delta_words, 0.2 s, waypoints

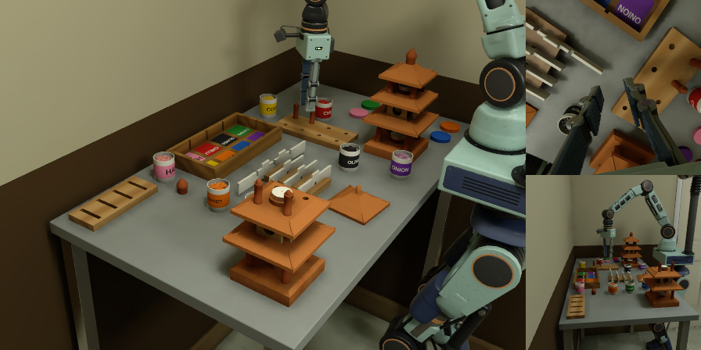R 137 607 1422, -1 100 -2, -23 2 97, 33. Base. Camera 748, 2 51 86, 100 -4 0

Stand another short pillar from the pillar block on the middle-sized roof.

R right 12 down 14 away 51 tipaway 1 B500500500
